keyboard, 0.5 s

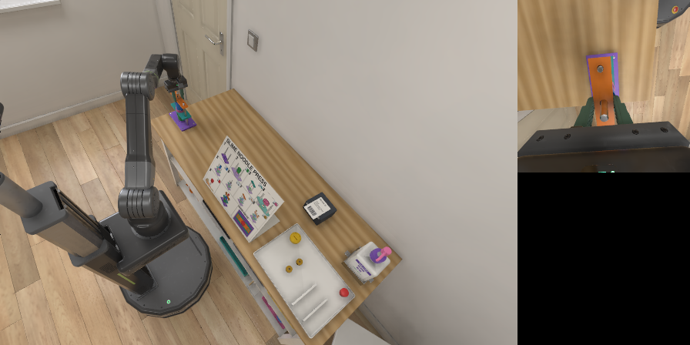R -344 988 1133, 0 100 0, -80 0 -60, 33. Base. Camera 1928, 9 83 55, 99 -11 0

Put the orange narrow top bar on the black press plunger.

> f2 z11
